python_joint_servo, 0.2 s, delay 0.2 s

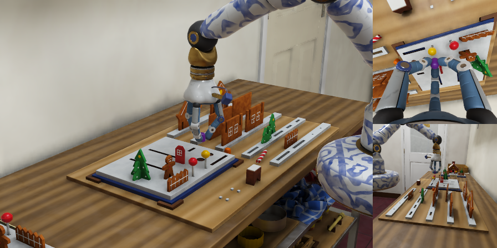R joints -42 42 -55 102 41 59 -51, 521 22 907, -1 1 -100, 93 36 0, 13, tips 0 -15 146, 13 8 146, -11 7 145. Torso joints 513. Camera 314 1274 1397, 18 -92 -34, -98 -20 1
arm.servo_j([-0.731, 0.740, -0.962, 1.784, 0.721, 1.022, -0.884])
arm.gripper.move(0.013)
arm.move_thumb(0.000, -0.015, 0.146)
arm.move_index(0.013, 0.008, 0.146)
arm.move_middle(-0.011, 0.007, 0.145)
torso.move(0.513)

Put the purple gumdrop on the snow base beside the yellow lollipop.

arm.servo_j([-0.562, 0.843, -0.870, 1.777, 0.804, 0.929, -1.033])
arm.gripper.move(0.000)
arm.move_thumb(0.000, -0.008, 0.143)
arm.move_index(0.004, 0.001, 0.141)
arm.move_middle(-0.004, 0.002, 0.141)
